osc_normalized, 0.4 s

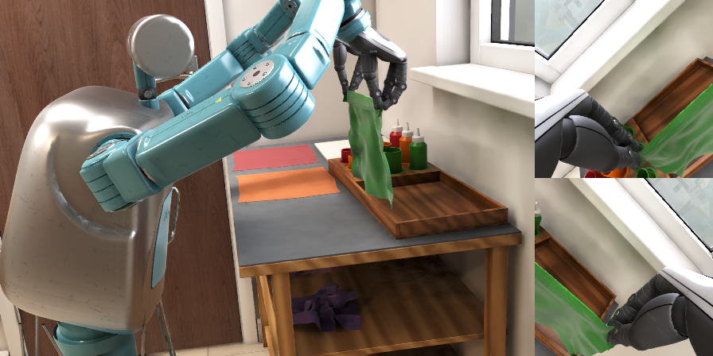R 628 -118 262, -6 -1 -100, 99 8 -7, 0, tips 15 41 125, 22 51 126, 6 51 126. L 611 94 262, -6 0 -100, -100 -7 6, 0, tips 14 -40 126, 22 -50 126, 3 -48 126. Base. Camera 359 -1169 442, 4 96 -28, 99 -7 -9

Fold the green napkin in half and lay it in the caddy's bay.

[-0.215, -0.003, -0.111, -0.007, 0.055, -0.004, 1.00, 0.000, 0.000, 0.000, 0.000, 0.000, 0.000, 0.000, 0.000, 0.000, -0.211, -0.012, -0.112, -0.012, 0.054, 0.000, 1.00, 0.000, 0.000, 0.000, 0.000, 0.000, 0.000, 0.000, 0.000, 0.000, 0.000, 0.000, 0.000]
